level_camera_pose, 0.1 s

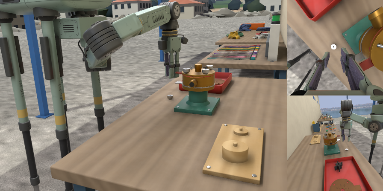R 101 233 1095, 0 100 0, 49 -1 -87, 33. Base. Camera 350, -1 29 96, 100 5 0
R525558524500600500549499413033 B500500500

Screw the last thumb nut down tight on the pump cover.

R525568525501600500566499425033
